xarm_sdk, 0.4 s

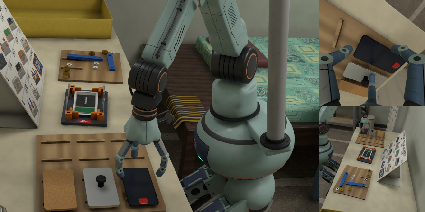R 323 330 57, 1 0 -100, 1 100 0, 97, tips 0 -56 146, 49 29 147, -49 28 146. Base. Camera 607 1414 837, -25 -85 -47, -97 23 11
arm.set_servo_cartesian([323.3, 330.1, 57.1, 179.9, 0.5, 179.3])
arm.set_gripper_position(580)
arm.move_thumb(0.0, -56.3, 146.4)
arm.move_index(49.0, 28.8, 146.8)
arm.move_middle(-48.8, 28.1, 146.2)
base.move(0.0, 0.0, 0.0)

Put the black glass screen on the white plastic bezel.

arm.set_servo_cartesian([324.0, 328.2, 44.4, 179.8, 0.3, 179.3])
arm.move_thumb(0.0, -56.4, 146.4)
arm.move_index(48.7, 28.7, 146.8)
arm.move_middle(-49.0, 28.3, 146.2)
